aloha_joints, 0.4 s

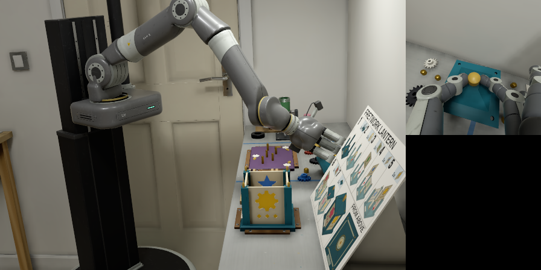R joints -18 56 -10 89 101 48 -60, 800 289 86, 53 65 -54, 78 -62 2, 19, tips 0 -21 175, 30 113 167, 0 21 177, -30 110 169. Torso joints 761. Base. Camera 1419 -973 568, -66 70 -28, 74 67 -7
[-0.311, 0.981, -0.180, 1.549, 1.771, 0.836, -1.049, 0.12, 0.000, -0.021, 0.175, 0.030, 0.113, 0.167, 0.000, 0.021, 0.177, -0.030, 0.110, 0.169, 0.761, 0.000, 0.000, 0.000]

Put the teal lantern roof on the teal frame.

[-0.312, 0.964, -0.182, 1.554, 1.753, 0.832, -1.028, 0.03, 0.000, 0.000, 0.165, 0.030, 0.100, 0.174, 0.000, -0.012, 0.161, -0.030, 0.103, 0.173, 0.761, 0.000, 0.000, 0.000]
